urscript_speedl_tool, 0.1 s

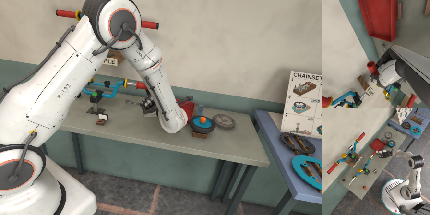R -24 414 860, -54 -39 75, 7 86 50, 11, tips 22 44 176, 22 89 178, 9 64 89, -14 61 79, -31 59 72. Base. Camera 1377, 5 52 85, 99 -10 0

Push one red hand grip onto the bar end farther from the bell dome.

speedl(in_tool([-0.090, -0.001, 0.077, 0.00, 0.00, 0.00]), a=5)
rq_move(255)
set_thumb([0.000, 0.000, 0.000])
set_index([0.000, 0.000, 0.000])
set_middle([0.000, 0.000, 0.000])
set_ring([0.000, 0.000, 0.000])
set_little([0.000, 0.000, 0.000])
set_base([0.000, 0.000, 0.00])
